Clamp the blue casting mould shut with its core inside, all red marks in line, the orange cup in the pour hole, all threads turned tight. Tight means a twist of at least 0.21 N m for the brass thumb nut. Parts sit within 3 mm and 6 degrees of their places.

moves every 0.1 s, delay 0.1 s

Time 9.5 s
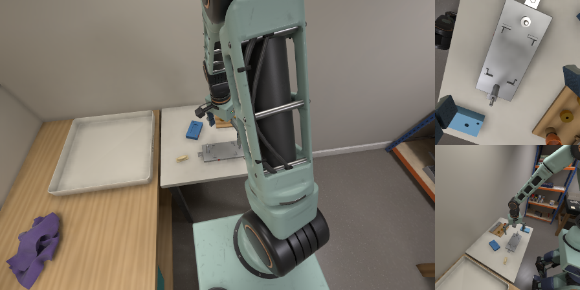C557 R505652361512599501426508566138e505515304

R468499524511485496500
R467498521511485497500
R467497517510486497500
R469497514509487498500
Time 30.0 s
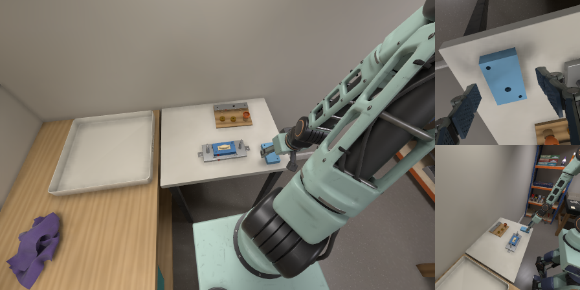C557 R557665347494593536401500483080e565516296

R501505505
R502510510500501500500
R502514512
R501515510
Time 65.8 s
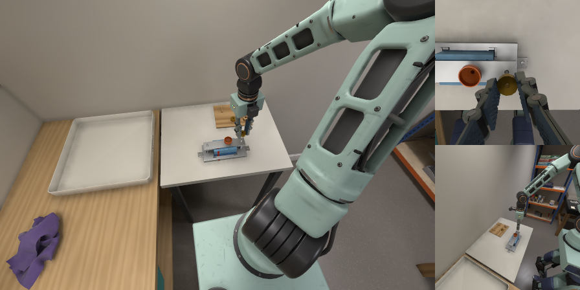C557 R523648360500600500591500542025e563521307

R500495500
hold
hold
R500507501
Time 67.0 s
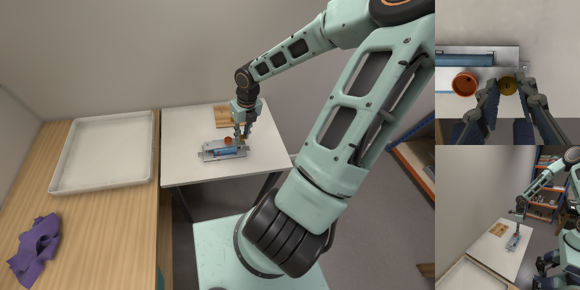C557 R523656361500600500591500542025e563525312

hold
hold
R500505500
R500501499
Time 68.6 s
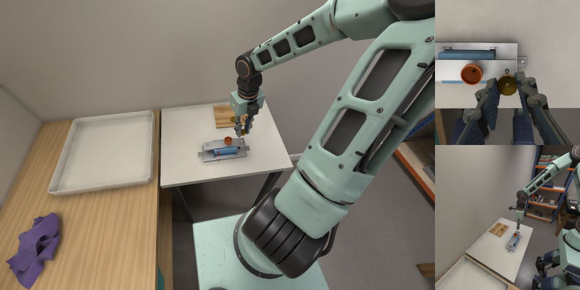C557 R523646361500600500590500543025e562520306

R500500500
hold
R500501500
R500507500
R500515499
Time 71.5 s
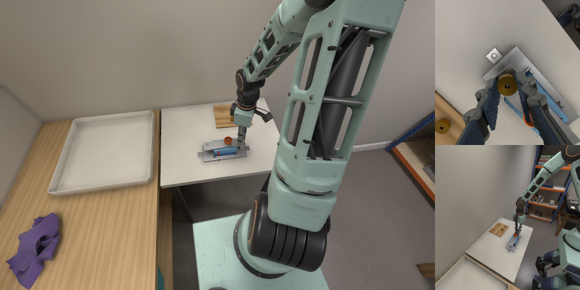C557 R523660360500600499449499414025e537517312

R499499499501558498500
R498498499501558498500
R498498499501555498500
R498498499501534499500
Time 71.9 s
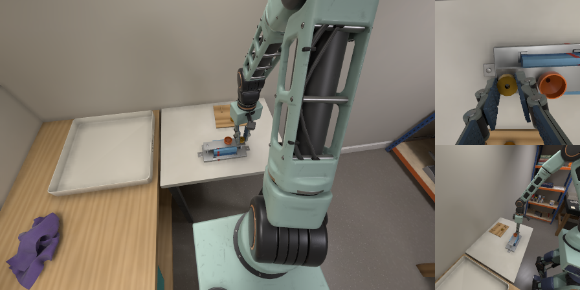C557 R523660360500600499402500481025e529516312

R498498499501513499500
hold
hold
R499500500500523499500
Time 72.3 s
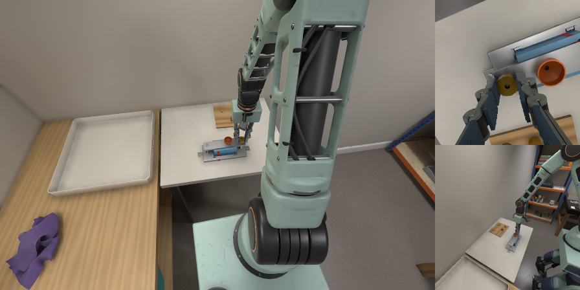C557 R523660360500600500400500494025e528516311

R500501500501548499500
R500502501501558499500
R500502501501558499500
R500502501501559498500
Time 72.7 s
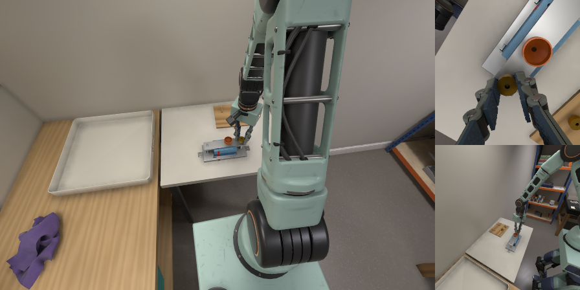C557 R524660361500600499418500558025e523516312

R500502501501558498500
R499502501501559499500
R499502502500559499500
R499502502500559499500
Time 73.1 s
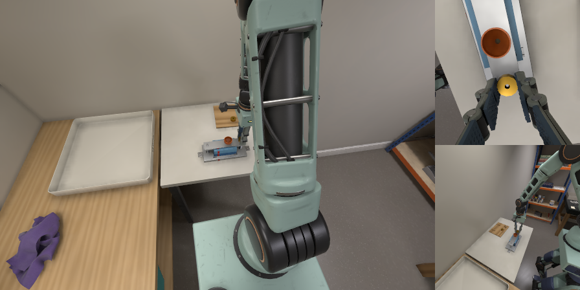C557 R524660360500600500492500600025e515517312

R499503502501559498500
R499503502500559498500
R499503503500558499500
R499503503501558499500
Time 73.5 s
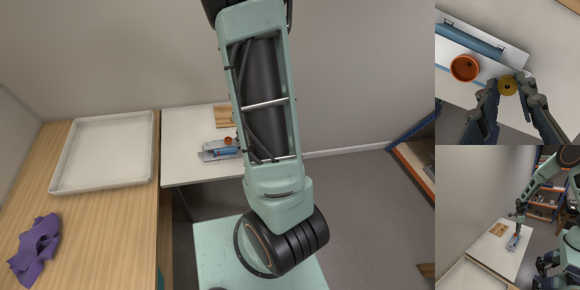C557 R525660360500600499572501570025e507519312

R499503503501559499500
R499503504501559499500
R499503504500555498500
R499503504500534498500
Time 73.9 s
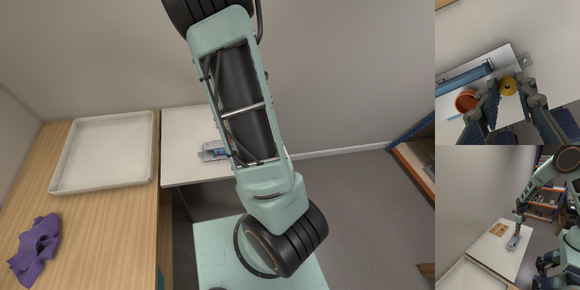C557 R525660360500600499599500489025e498522312

R499503504501512499500
hold
hold
R499503504501500500513
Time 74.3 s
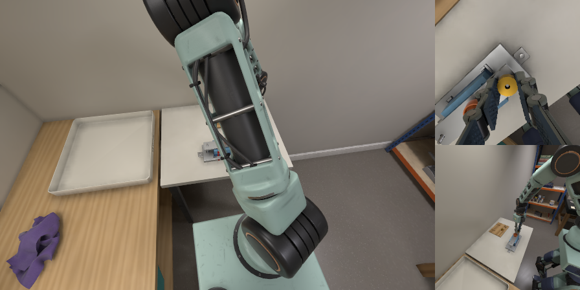C557 R525660360500600499595499469025e494524312

hold
R500503501500499500500
hold
R500500499500495500500
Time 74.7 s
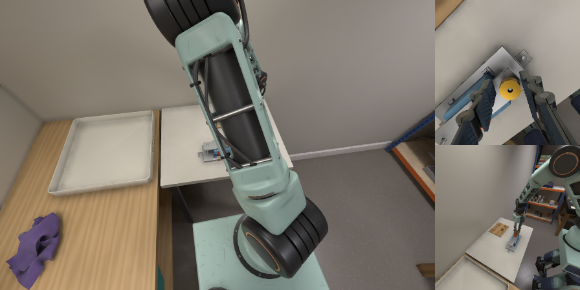C557 R525661361500600500595500469038e494525312

R500498498500475500500
R501497497500453501500
R501497497500442501500
R501499499500440500500
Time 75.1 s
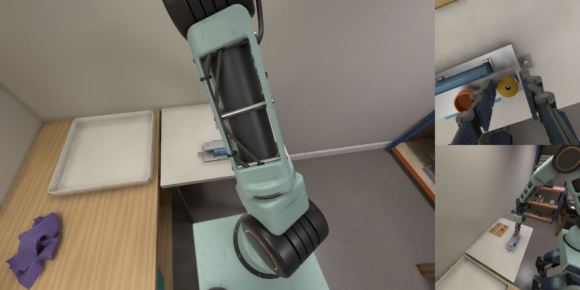C557 R525660360500600500596500527038e500521311

R500500500500440500500
R500500501500440501500
R500500501500440501500
R500500500500440501500
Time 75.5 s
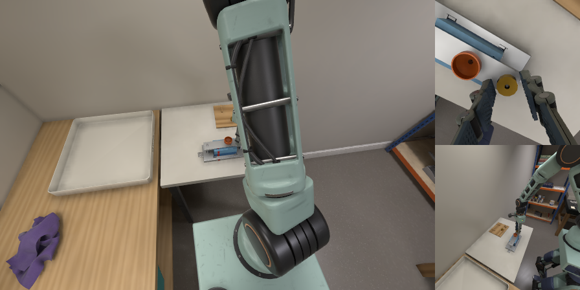C557 R525660360500600500539500592038e509518311

R500500500499440501500
R500500500499440500500
R500499500500441501500
R500499499500441501500
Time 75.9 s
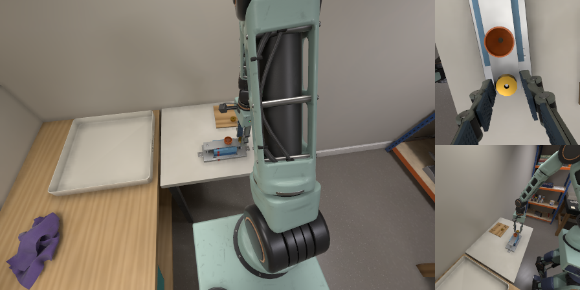C557 R524660360500600500452501588038e517517311

R501500500500440501500
R500501501499440501500
R500500500499440500500
R500500500499441500500
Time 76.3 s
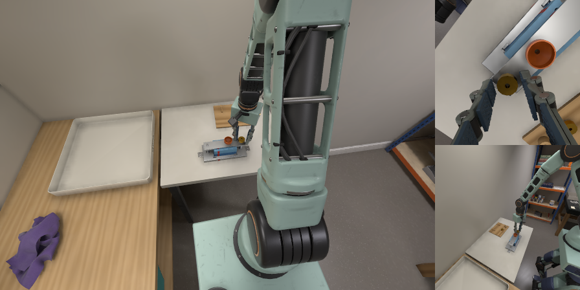C557 R524660360500600500402500517038e525516312

R500500500499440501500
R500500500499440501500e523501501
R500500500499440501500
R500500500499440501500
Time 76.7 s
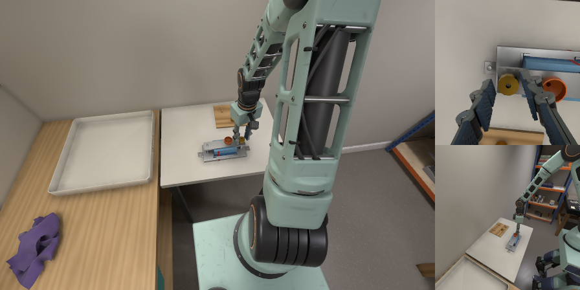C557 R524660361500600500425500433038e534516312

R500500500499441501500
R500500499499440501500
R501500499499441501500
R500500500499440501500
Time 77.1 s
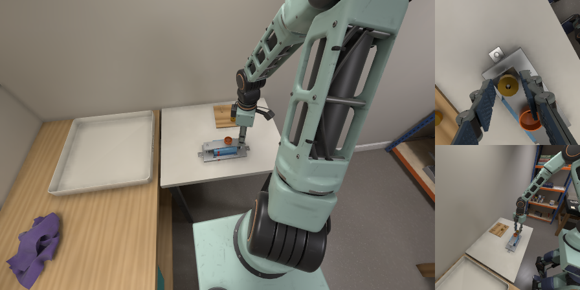C557 R523659360500600500505500400038e542518312

R500500500499440500500
R500500500499440500500
R500500500499441501500
R500500499498444501462
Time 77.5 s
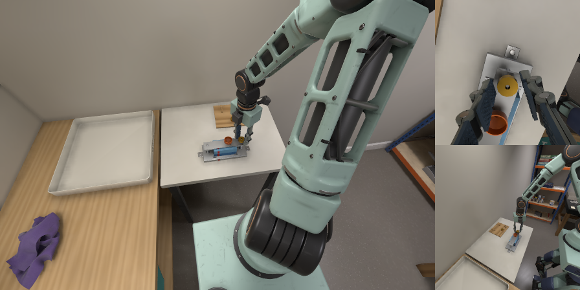C557 R523659360500600500574499433038e548519313

R500500500499466501500
R500500500500488500500
hold
hold
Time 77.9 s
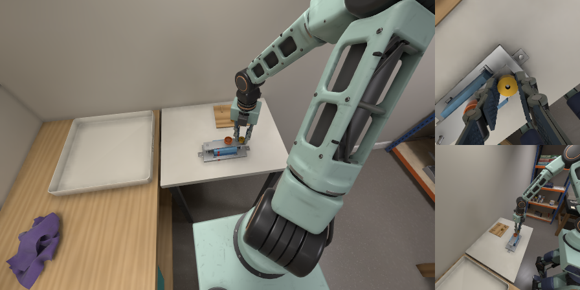C557 R523659360500600500595500470025e554521313

hold
R501500499500505500500
R501501499500526500500
R501501499501548499500
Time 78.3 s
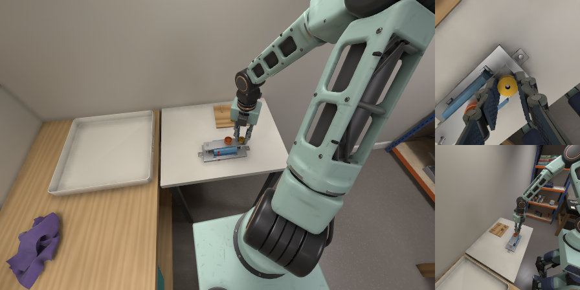C557 R523659360500600500590500456025e552521313

R501501500501559499500
R501501500501561499500
R501501500501561499500
R501501500501561498500
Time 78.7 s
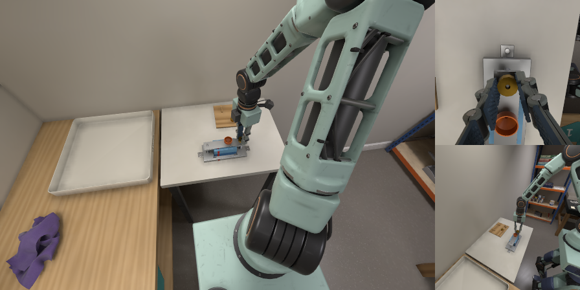C557 R523659360499600499524499403025e544518312

R500501500502561498500
R500501500502560498500
R500501501501561499500
R500501501501561499500
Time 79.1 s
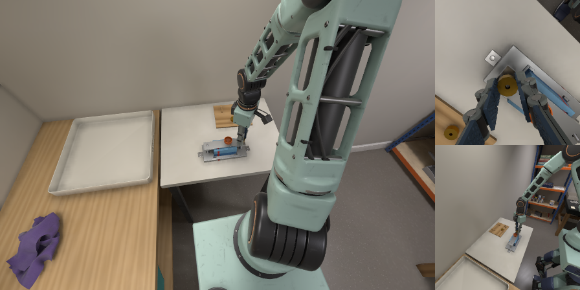C557 R524659360499600499448499415025e538517312

R500501501501561498500
R500501501501560498500
R500501501501560498500
R500501501501560498500
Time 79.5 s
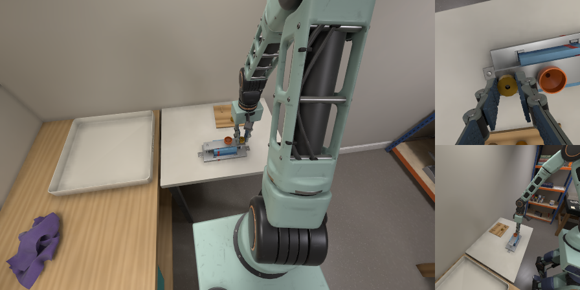C557 R524660360499600499400499499025e528516312

R501501501501561498500
R501501501500560498500
R501501501500560498500
R501501501500560498500
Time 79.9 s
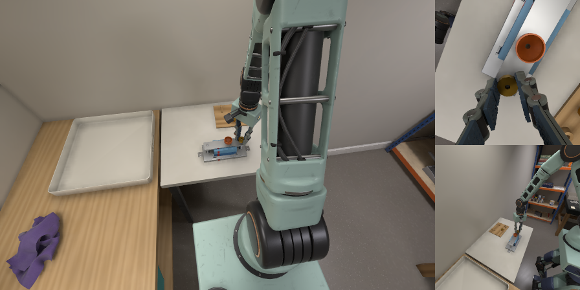C557 R524660360499600500437499578025e520516311

R501501501500561498500
R501501501499560498500
R501501501499559498500
R501501500499560498500
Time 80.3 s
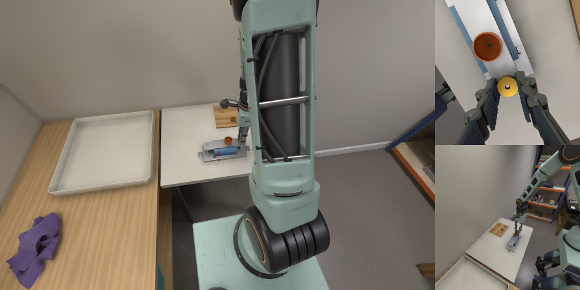C557 R524660360499600500522500598025e512518311

R501501500499560498500
R501501500499560499500
R501501499499561499500
R501501499499560499500
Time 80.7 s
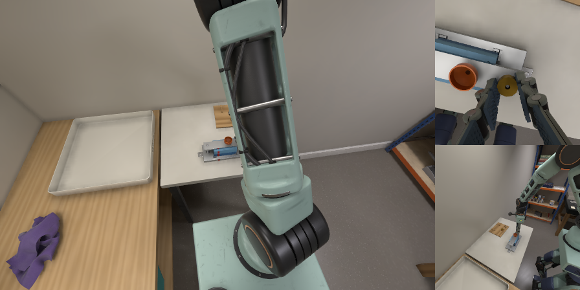C557 R525660360499600500590501543025e503520311

R501501499499559499500
R501501499499557499500
R501501499499536499500
R500501499499513499500
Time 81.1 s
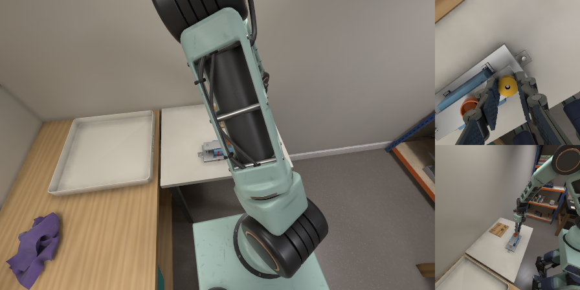C557 R525660360499600501596501471025e495524311

hold
hold
R500501499499500499513
hold
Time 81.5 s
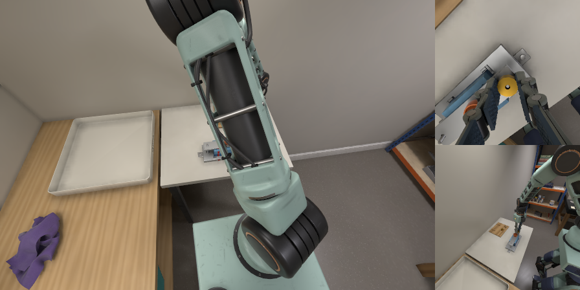C557 R525660360499600501595501469025e494524311

hold
hold
R500500500500495500500
R500499500500475500500
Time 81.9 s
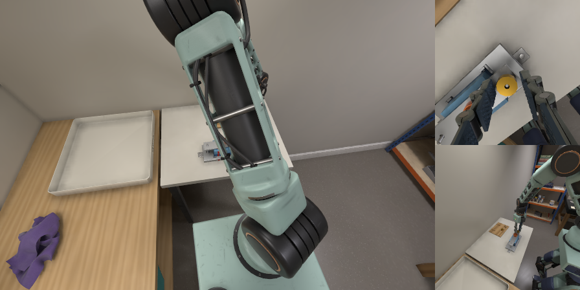C557 R525660360500600500595500470038e494524311

R500499500500453500500
R500499501500442500500
R500500501500440501500
R500500501500440501500
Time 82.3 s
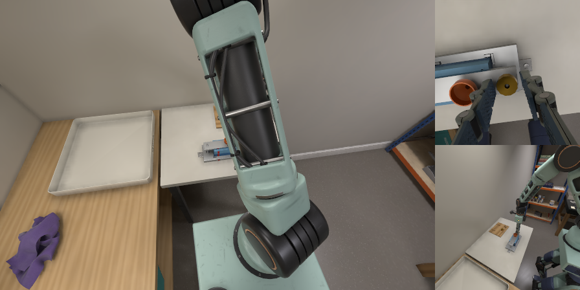C557 R525660360500600500588500547038e502520311

R500500500500440501500
R500499500500440500500
R500499500500440500500
R500500500499440501500
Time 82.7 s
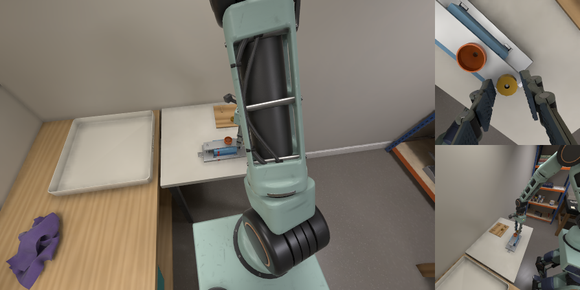C557 R524660360501600500528500596038e509518311

R500500500499441501500
R500500501500440501500
R500500500500440501500
R501500499499440501500
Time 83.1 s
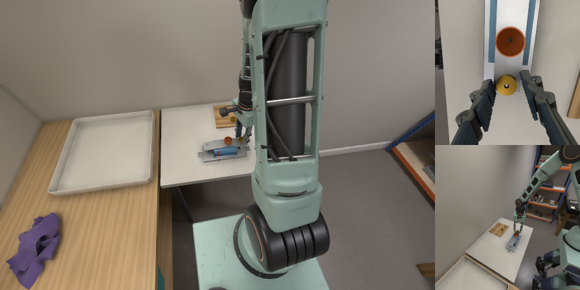C557 R524660361500600500434500575038e519517312

R500500500499440501500e522499501
R500500500500440501500
R500500500500441501500
R500500500499440500500
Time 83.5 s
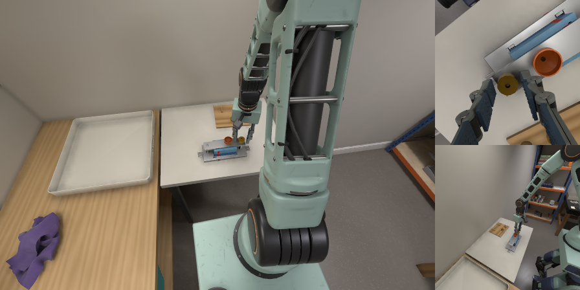C557 R524660360500600500400500496038e528516312

R500500500499440500500
R500500500499441501500
R501500500499440501500
R501500500499441501500
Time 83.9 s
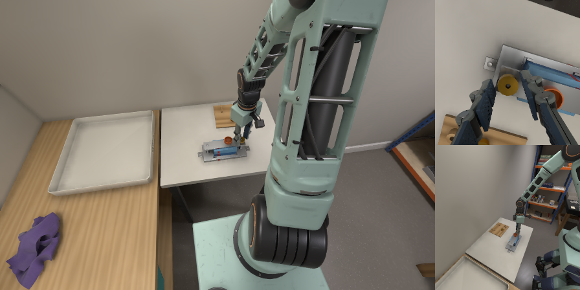C557 R524659361500600500442500419038e535517312

R500500500499440501500
R500500500499440501500
R500500500499440500500
R500500499499440500500e523506501
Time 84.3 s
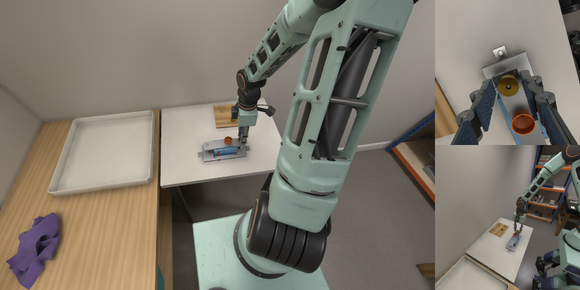C557 R523659361500600500527500404038e543518312

R500500499499441501500
R500500500499440501500
R499500500498444501462
R499500500499465500500
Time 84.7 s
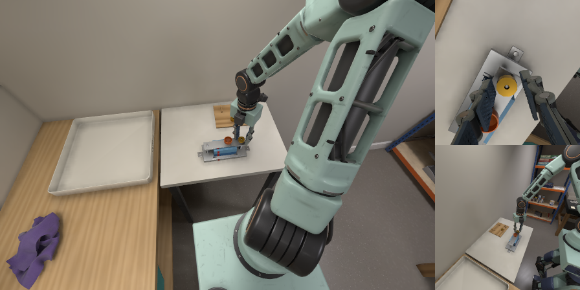C557 R523659360500600499591500459036e553521313

R501500500500488500500
R501500499500498500500
hold
hold
